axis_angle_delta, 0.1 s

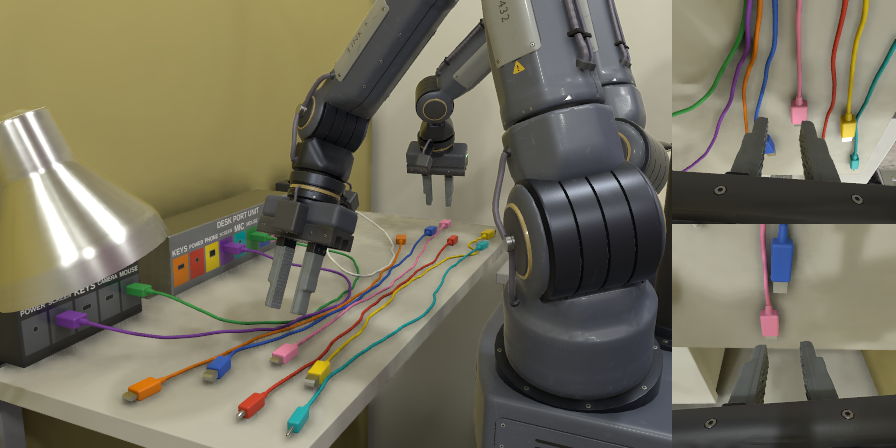R 405 -457 60, 6 -42 -91, 99 15 0, 28. L 385 171 58, 6 42 -91, -99 15 0, 28. Base. Camera -4 818 345, 43 -87 -25, -89 -45 0

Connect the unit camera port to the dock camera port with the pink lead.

right position: -1.2 -0.5 -0.6; rotation: 0.03 0.01 -1.00 4.4
left position: -1.1 2.0 -0.5; rotation: 0.06 0.04 1.00 4.5
base: 0.0 0.0 0.0
